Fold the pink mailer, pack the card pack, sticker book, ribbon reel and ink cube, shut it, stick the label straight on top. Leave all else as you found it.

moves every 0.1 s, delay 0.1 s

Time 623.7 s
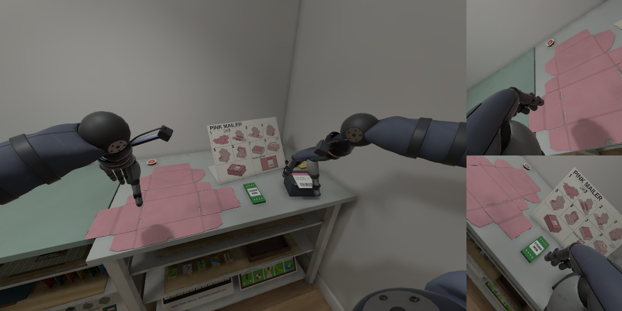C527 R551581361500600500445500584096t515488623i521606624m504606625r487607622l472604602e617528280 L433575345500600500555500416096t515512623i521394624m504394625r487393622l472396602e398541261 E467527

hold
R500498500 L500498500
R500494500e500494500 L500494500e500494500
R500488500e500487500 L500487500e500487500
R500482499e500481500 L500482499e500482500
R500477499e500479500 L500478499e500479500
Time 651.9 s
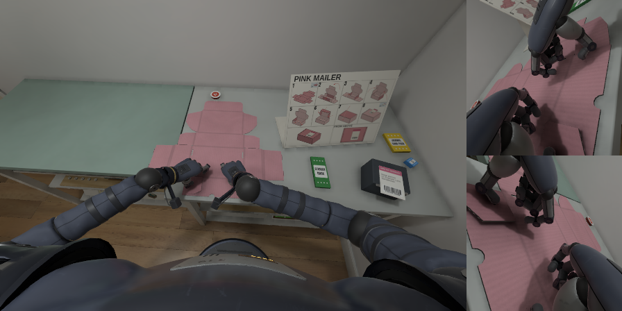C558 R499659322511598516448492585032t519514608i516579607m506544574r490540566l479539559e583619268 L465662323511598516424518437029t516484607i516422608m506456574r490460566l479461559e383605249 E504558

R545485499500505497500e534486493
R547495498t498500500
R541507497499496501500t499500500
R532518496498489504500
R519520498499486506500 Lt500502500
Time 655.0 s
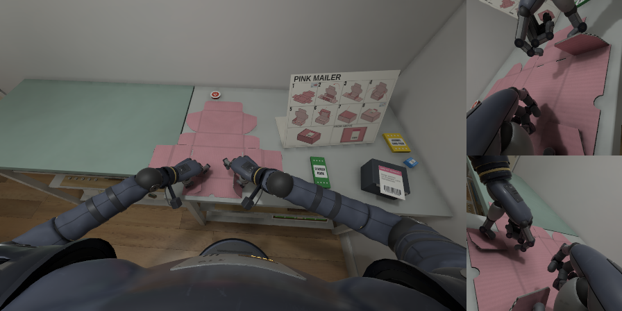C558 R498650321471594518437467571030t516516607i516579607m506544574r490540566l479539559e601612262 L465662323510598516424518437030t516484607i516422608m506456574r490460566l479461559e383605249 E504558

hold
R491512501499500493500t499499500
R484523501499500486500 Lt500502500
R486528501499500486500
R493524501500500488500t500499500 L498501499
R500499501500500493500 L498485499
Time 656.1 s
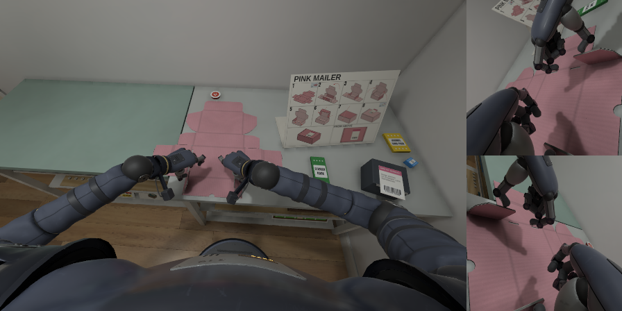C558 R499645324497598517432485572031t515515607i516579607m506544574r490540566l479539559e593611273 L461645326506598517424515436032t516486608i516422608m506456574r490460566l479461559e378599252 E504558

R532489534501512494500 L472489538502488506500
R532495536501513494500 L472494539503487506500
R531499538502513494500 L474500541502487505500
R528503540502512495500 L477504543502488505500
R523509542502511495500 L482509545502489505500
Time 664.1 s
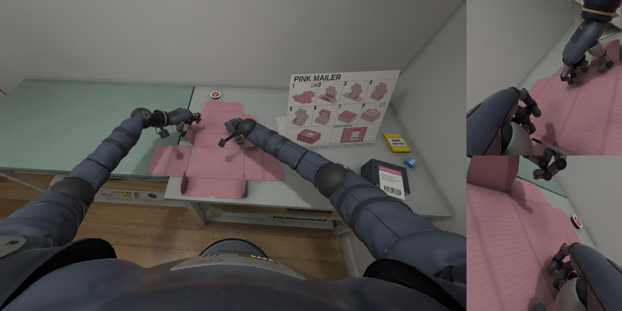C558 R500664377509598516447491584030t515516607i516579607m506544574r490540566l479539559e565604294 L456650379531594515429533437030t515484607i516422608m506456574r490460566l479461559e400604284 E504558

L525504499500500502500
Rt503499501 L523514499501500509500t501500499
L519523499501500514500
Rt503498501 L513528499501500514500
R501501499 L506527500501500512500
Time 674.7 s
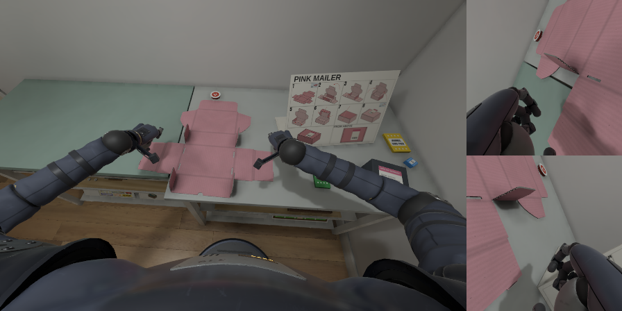C558 R544649346532594516470494595030t516516607i516579607m506544574r490540566l479539559e605601273 L415648355471594520458506410030t516484607i516421608m506456574r490460566l479461559e373588259 E504558

R497534498 L468533509500502498500
R499527498 L483534505
R500519499e496504499 L495529502
R500510500 L500518499
R501505499500501500500
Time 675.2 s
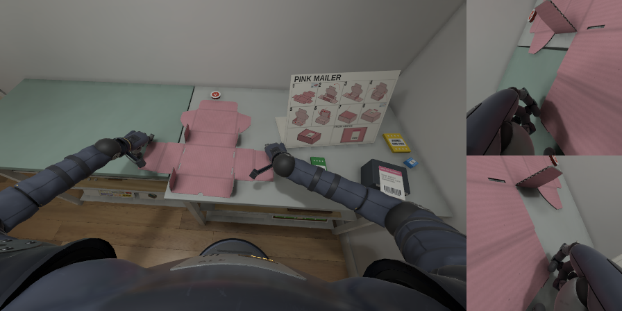C558 R543664345530594515473494596030t515516607i516578607m506544574r490540566l479539559e602607270 L401664359474595520455507411030t516484607i516421608m506456574r490460566l479461559e374590260 E504558

hold
Rt501498501 Li500501500
R500504500 L500505500t501502501
R498504500t502498501 L502504500
R495504501 L505504499i500501500
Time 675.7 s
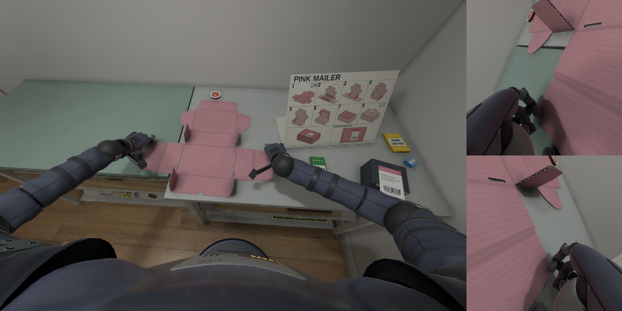C558 R542664346530594515474493596030t514516607i516579607m506544574r490540566l479539559e601607270 L401665360474594520455507411030t515484607i516421608m506456574r490460566l479461559e375591261 E504558

R493503501 L507503499
R493503500t504498500i500500501 L509503499500500500500t503502500
R501503500500499500500 L512503497
R511503500t505498500 L517503495500499500500t504501500
R522503500500498500500 L525503492500498500500t506501500
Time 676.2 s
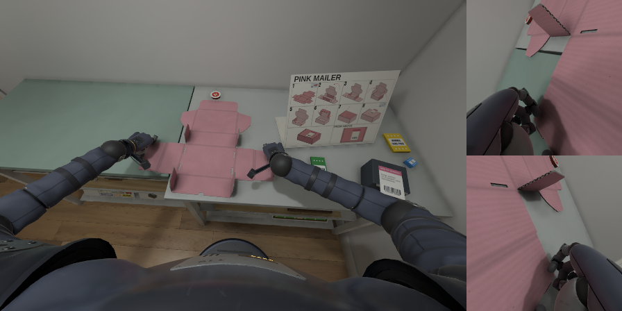C558 R543664346530594515473494596031t515515607i516578608m506544574r490540566l479539559e602607270 L406664359473594520455507411031t512485607i516422607m506456574r490460566l479461559e376593260 E504558

R528503500 L531503490500497499500t507500500
R526503501500498501500t504499500 L529503490t508500500
R518504500 L522503493500498500500t508500500
R508504500t505500500 L513503497t508500500
Lt508500500
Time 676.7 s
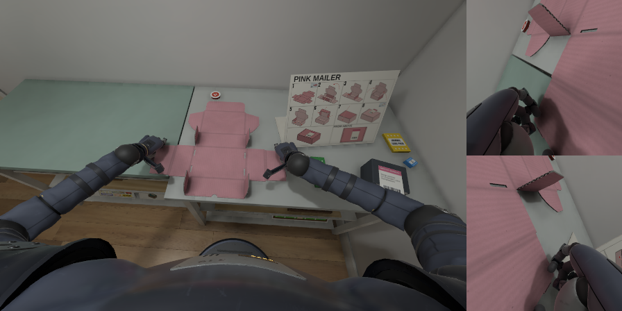C558 R554664346529594516470493595031t515515607i516578608m506544574r490540566l479539559e609603267 L416664355472594520458507410031t513485607i516422607m506456574r490460566l479461559e379598258 E504558

Lt509500499
L505503499
Lt509500499
R495504499 L507503499500500498500t509500499
R491504499500501503500t505500500 L509503499500500496500
R490503499500500510500i500500499e503499497 L509503499499499490500t510500499
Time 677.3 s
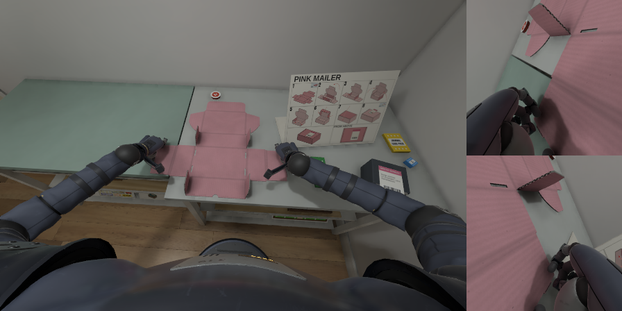C558 R554664346530594516470493595031t514515607i516578608m506544574r490540566l479539559e609603266 L416664355473594520457507410030t514485607i516422607m506456574r490460566l479461559e379598258 E504558

R492502499501500516500t508501499 L508502499499499483500
R494500500501500519500 L508500499499499480500
R494499500501500520500t511501499 L508499499499499480500
R494497500502501521500t512501499 L509497499499500479500t512500499
R492494500502501520500t513501499 L509494500499499480500t513499499
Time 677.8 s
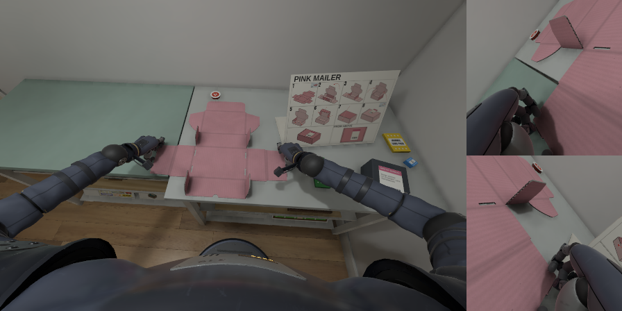C558 R553664346502599517473484595031t510515607i516578607m506544574r490540566l479539559e614600261 L417664354501598517461516410031t512485607i516422607m506456574r490460566l479461559e375591258 E504558

R490489499501500514500t514502499 L510490500499498486500
R488486499501500508500t515502499 L511488500500499493500t515499498
R487490499t516502498 L511492499500499496500
R487495499t517501498
Rt518501498
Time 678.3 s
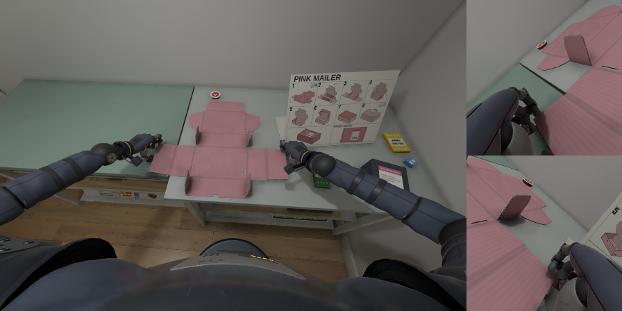C558 R553660346488598519475479595030t510516607i516578607m506544574r490540566l479539559e618597258 L417659354515597517464522409030t512484607i516422607m506456574r490460566l479461559e371584260 E504558

Rt519501498 Lt516499498
Rt517500498
Rt500499500 Lt498501500
R500499500t493498502i500500501 L500499500t493502501
R498483500t490492509i499508513 L495494501500500504500t492502501
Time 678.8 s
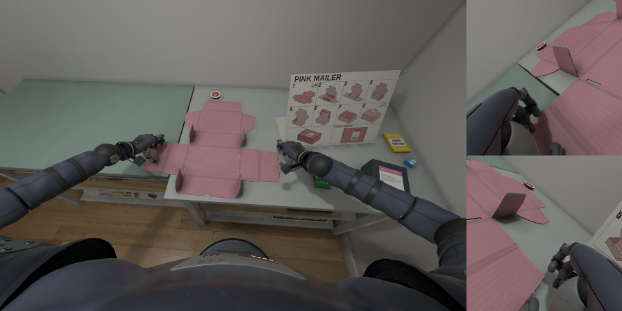C558 R550659346486597519476478595029t526517606i516578607m506544574r490540566l479539559e617598258 L420660354517597517465522409029t524483606i516422607m506456574r490460566l479461559e372585259 E504558

R494461501500500500500t493488516i499517518 L486488503501501510500t493501500
R484454501499496499500t495478515i500522513e507481516 L483488504501501514500
R472460499498490497500t499479507i501516503 L485494505501501516500t498500500
R463473499498485496500t499487500i501508499 L487498505501501517500
R458487499498483496500t498494498i500503499 L488500505501501517500
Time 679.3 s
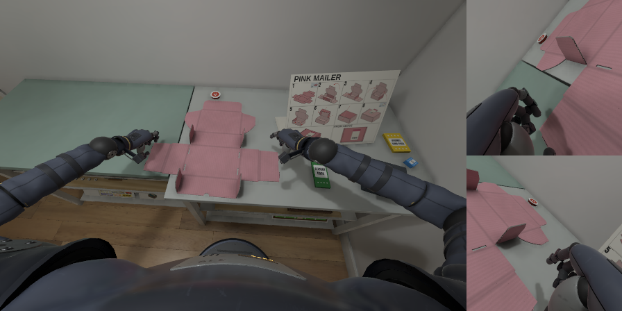C558 R540641346487598516466480592067t517492624i515604624m506544574r490540566l479539559e619592264 L412655356496598518459515410030t516484607i516422607m506456574r490460566l479461559e371584259 E504558

R457495499498482496500t498497499 L489507504502501516500
R457497499498481496500 L490515504502501513500
R457498498497482496500 L494515502501500508500
R457498498497482495500 L497507501500500504500
R457497498498482495500e472492532
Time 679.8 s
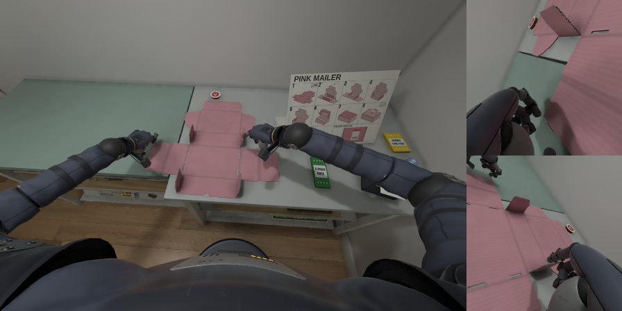C558 R517638344491599508436488576072t515488623i515606624m506544574r490540566l479539559e608591280 L407660358474594521456507411030t516484607i516422607m506456574r490460566l479461559e374589259 E504558

R458497499498482496500
R458498499498482496500
R457498498498482496500
R456497498498482496500
R457498498498482496500
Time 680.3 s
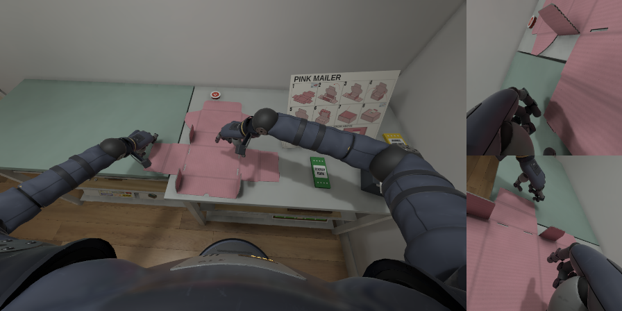C558 R494637344498600502413498550072t515488623i515606624m506544574r490540566l479539559e591587297 L406660358473594520455507411030t516484607i516422607m506456574r490460566l479461559e374590260 E504558

R454500499498483496500
R449503499498484496500
R446506501499489497500
R447511503500494499500e444499506
R449517504
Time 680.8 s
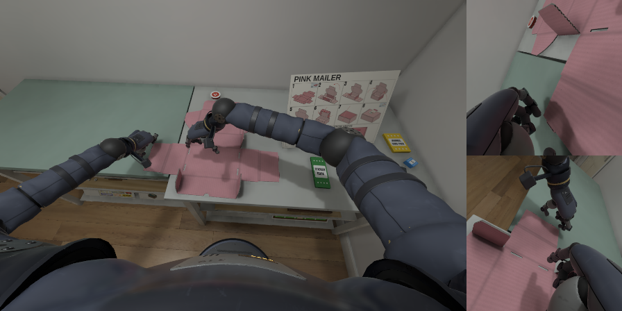C558 R467639343505600498403506524072t515488623i515606624m506544574r490540566l479539559e563585307 L407660358473594520456507411030t516484607i516422607m506456574r490460566l479461559e374590259 E504558

R451521504
R464532503500500500500
R479544502
R492540501
R499526501
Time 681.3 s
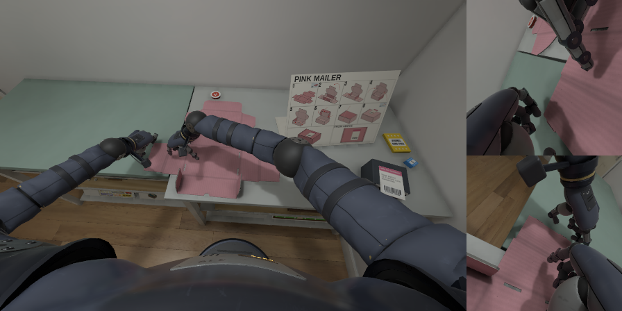C558 R447656345506600498403507522072t515488623i515606623m506544574r490540566l479539559e535588302 L407660358474594520456507411030t516484607i516422607m506456574r490460566l479461559e374590260 E504558

R502516501
R501512500
R502512500
hold
hold
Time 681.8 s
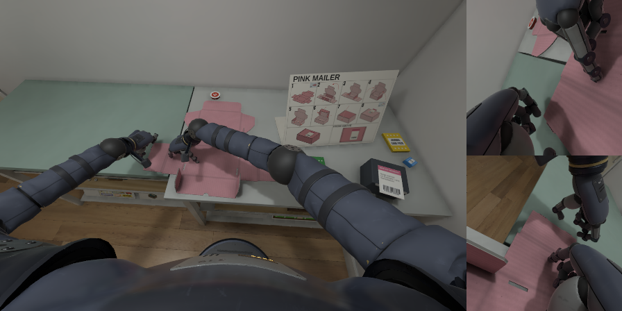C558 R446661346502600499403503523072t515488623i514606623m506544574r490540566l479539559e531592300 L406660359473594521455507411030t516484607i516422607m506456574r490460566l479461559e373590261 E504558

hold
Ri501498501
hold
hold
L498502502
hold
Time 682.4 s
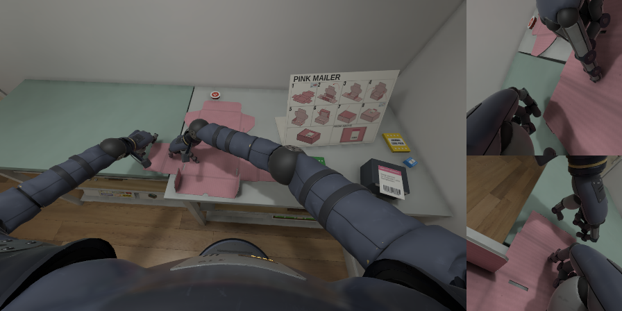C558 R446661346502600499403502523073t515487623i515606623m506544574r490540566l479539559e532592300 L406660358473594521455507411030t516484607i516422607m506456574r490460566l479461559e374590260 E504558

Ri502498500 L499502502
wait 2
Ri502496501
Ri502494502
Ri501491503
Rt500501500i501489504
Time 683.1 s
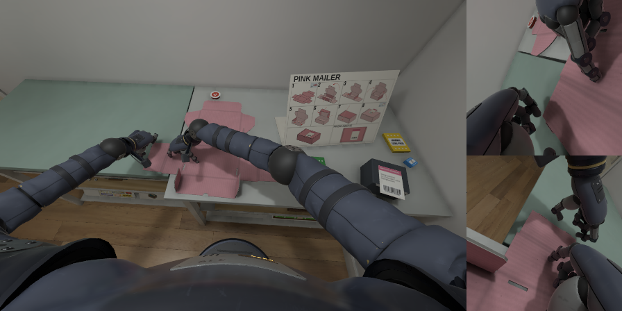C558 R446661346502600500403502523073t515487623i515606623m506544574r490540566l479539559e532592300 L406660359473594521455507411030t516484607i516422607m506456574r490460566l479461559e374590260 E504558

Ri502487504
Ri502486504
hold
Rt500499500
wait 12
L499510502
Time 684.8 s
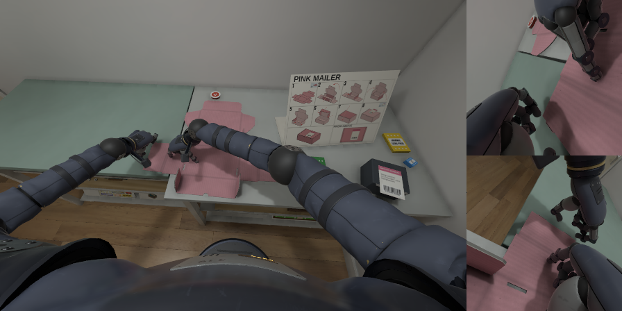C558 R446661346501600500403501523071t515487623i515604624m506544574r490540566l479539559e532592300 L406660359473594521455507411030t516484607i516422607m506456574r490460566l479461559e374590260 E504558

L500518502
L505514501
L509505500
L510504500500501499500
Ri503488503 L508504500499501496500
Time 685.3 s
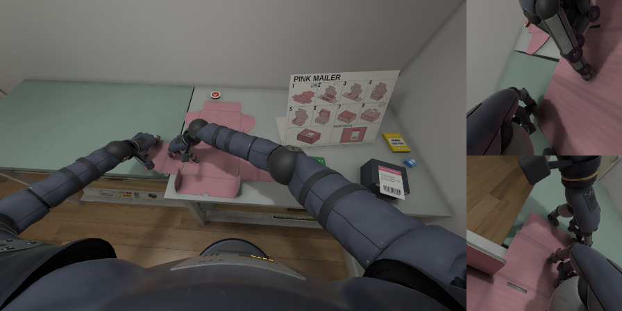C558 R446661346501600500403501523071t515487623i515604624m506544574r490540566l479539559e532592300 L408664359473594521455507411030t515484607i516422607m506456574r490460566l479461559e376593261 E504558

L507503500498500490500i500499500
Ri503488503 L505502500498500484500t505500500
L504501500498500481500t507500500
L504500500498500481500t509500500
L504498500499500483500t510500500
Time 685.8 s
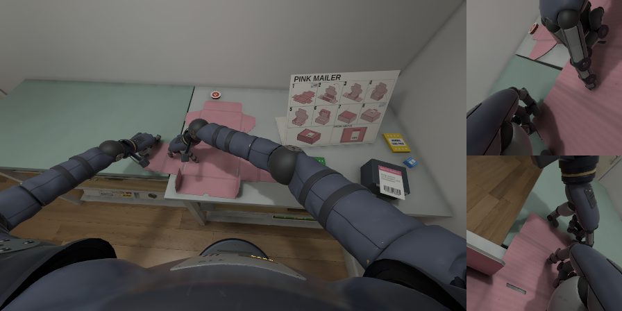C558 R446660346501600500403501523070t515487623i515602625m506544574r490540566l479539559e532592300 L410664359492598518456513411031t510484607i516421607m506456574r490460566l479461559e374588262 E504558

L503498501499499486500t511500500
R505512498499500495500 L503497501498499488500
L505493501499499490500t510500499
L506490501
L508488501500500500500t510499499
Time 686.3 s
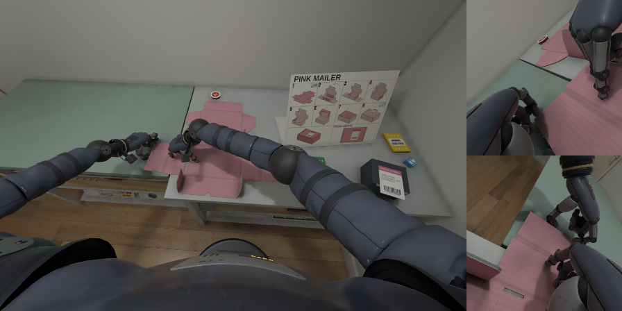C558 R446660346501600500403501523068t515487623i516597626m506544574r490540566l479539559e533592300 L411662358515597516461521411031t514485607i516421607m506456574r490460566l479461559e371582264 E504558

R505513499 L510487500500500505500
L512488500500500509500
L512490500500499512500
Ri501496501 L513492501501499514500
L515492501502499516500
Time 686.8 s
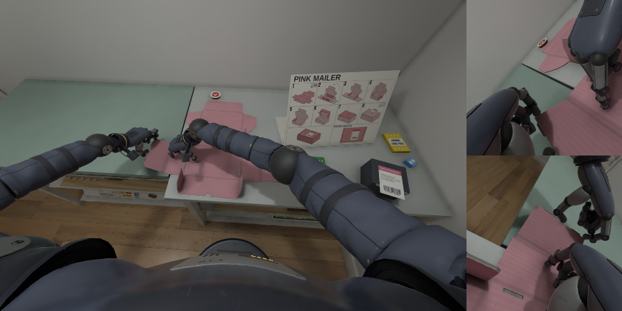C558 R446660346501600500403501523068t515487623i516596626m506544574r490540566l479539559e533592300 L413654358503598517458517411030t516483607i516421607m506456574r490460566l479461559e369578264 E504558

L517492500502499517500t508501499
L518493500502499518500
Ri502496501 L514495501502499515500
Ri502497501 L506496502t507502499
L497497502
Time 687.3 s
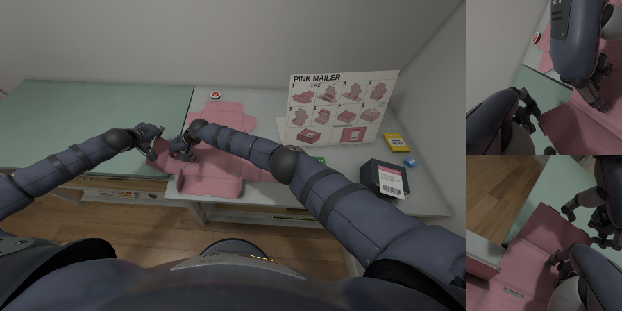C558 R446660346501600500403501523068t515487623i516597626m506544574r490540566l479539559e532592300 L417648358472594521454506411030t518484607i516421607m506456574r490460566l479461559e372584265 E504558

L490497502
Ri501497500 L487497502t496501500
L491499502t493500500
hold
L499501502t497500500
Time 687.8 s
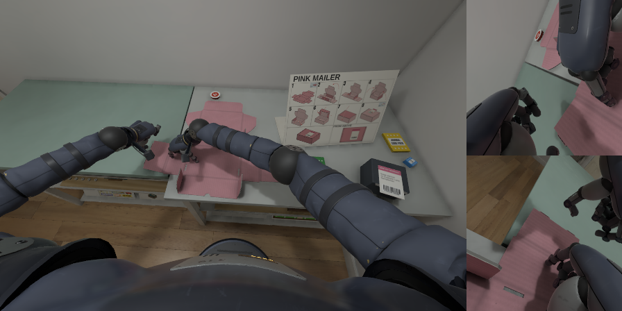C558 R446660346501600500403501523069t515487623i516598625m506544574r490540566l479539559e532592300 L414646358471593521455506411031t519485607i516421607m506456574r490460566l479461559e371582264 E504558

hold
Ri501495501
hold
Ri501494502
Ri501493502
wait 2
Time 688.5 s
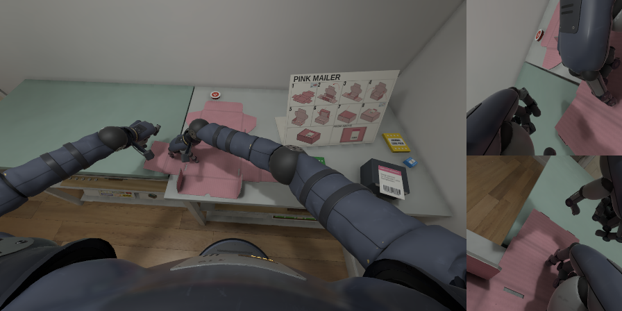C558 R446660346501600500403501523068t515487623i515597626m506544574r490540566l479539559e532592300 L414646358471593521455506411031t516484607i516421607m506456574r490460566l479461559e371582264 E504558

hold
Ri501494501
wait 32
R507505498
R509495498t500510502i500491502
R507475499t500516501i500487496e514485513
R506455500500501498500t500516497i499492493 L504497500500501500500t499503504i499496506
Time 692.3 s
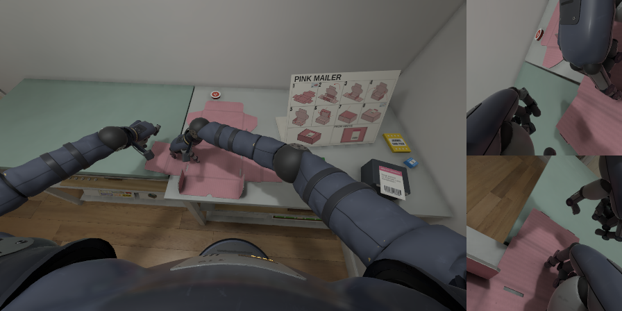C558 R448658345504600499403504523059t515493624i516591627m506544574r490540566l479539559e536592300 L414646358472594521455506411031t516484607i516421607m506456574r490460566l479461559e371581263 E504558

R515452499501505498500t500512492i500495488 L519486496498504500500t499508512i499489517
R527461499502509498500t500512485i500495487 L535477493497508499500t499516516i499481516
R541477499503512498500t500508489i500497492 L542480492495513499500t499522511i501479507
R550491499504515497500t500505491i500497493 L541490491494517498500t500517504
R553498499504517497500t500504498i500497500m500500499r500500499 L538496491493518498500t500510499
